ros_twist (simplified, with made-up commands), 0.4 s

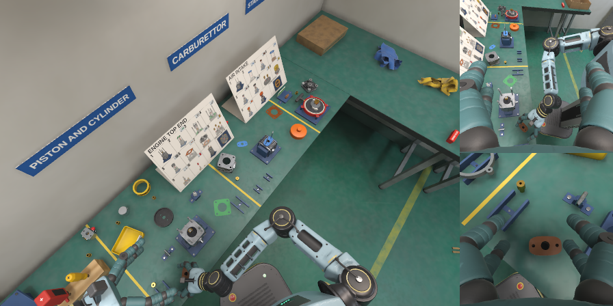R 357 237 81, 40 60 -69, 83 -55 0, 71, tips 19 -44 131, 19 44 131, -19 44 131, -19 -44 131. L 375 201 567, 10 -86 -50, -97 -19 13, 112, tips 19 66 131, 19 -66 131, -19 -66 131, -19 66 131. Base. Camera 296 52 1144, 38 -22 -90, -51 -86 0

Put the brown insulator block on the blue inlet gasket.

right_twist: {linear: {x: 0.021, y: -0.006, z: -0.036}, angular: {x: 0.00, y: -0.01, z: 0.01}}
right_gripper: {position: 0.072}
right_thumb: {thumb_x: 0.000, thumb_y: 0.000, thumb_z: 0.000}
right_index: {index_x: 0.000, index_y: 0.000, index_z: 0.000}
right_middle: {middle_x: 0.000, middle_y: 0.000, middle_z: 0.000}
right_ring: {ring_x: 0.000, ring_y: 0.000, ring_z: 0.000}
left_twist: {linear: {x: 0.000, y: 0.000, z: 0.000}, angular: {x: 0.00, y: 0.00, z: 0.00}}
left_gripper: {position: 0.112}
left_thumb: {thumb_x: 0.000, thumb_y: 0.000, thumb_z: 0.000}
left_index: {index_x: 0.000, index_y: 0.000, index_z: 0.000}
left_middle: {middle_x: 0.000, middle_y: 0.000, middle_z: 0.000}
left_ring: {ring_x: 0.000, ring_y: 0.000, ring_z: 0.000}
cmd_vel: {linear: {x: 0.000, y: 0.000}, angular: {z: 0.000}}
